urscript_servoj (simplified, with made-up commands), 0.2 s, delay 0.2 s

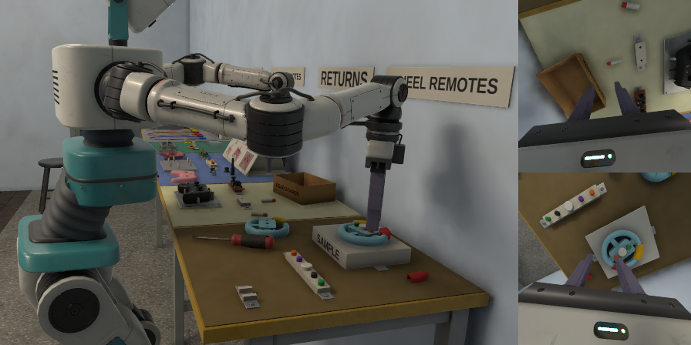R joints 75 63 -66 83 -98 101 -116, 490 -432 94, -1 1 -100, 71 70 0, 57. L joints 99 14 -102 68 -78 84 -53, 548 71 95, 0 0 -100, -96 27 0, 48. Torso joints 312. Base. Camera -132 -1104 379, 45 86 -22, 89 -46 4
right: servoj([1.3114, 1.0952, -1.1451, 1.4568, -1.7044, 1.7546, -2.0258])
right: rq_move(142)
left: servoj([1.7293, 0.2432, -1.7780, 1.1915, -1.3642, 1.4743, -0.9194])
left: rq_move(159)
set_torso([0.312])
set_base([0.000, 0.000, 0.0000])

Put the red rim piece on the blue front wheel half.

right: servoj([1.3269, 1.0555, -1.1389, 1.1041, -1.7778, 1.7098, -1.8990])
left: servoj([1.7290, 0.2425, -1.7782, 1.1900, -1.3640, 1.4747, -0.9202])
set_base([0.000, 0.000, 0.0003])
